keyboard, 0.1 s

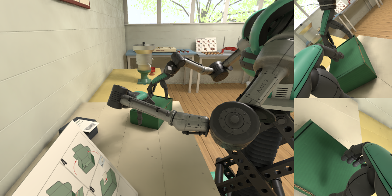R 57 349 830, 6 100 -2, -92 6 39, 74, tips 15 2 125, 21 90 125, 3 93 126, -12 92 122, -27 91 108. L -15 338 638, 16 91 38, -35 41 -84, 96, tips 16 10 124, 23 -102 126, 7 -103 126, -10 -40 66, -22 -39 60. Base. Camera 470, -1 40 92, 100 1 0

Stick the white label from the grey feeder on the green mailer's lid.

R> r3 x1 L> r3
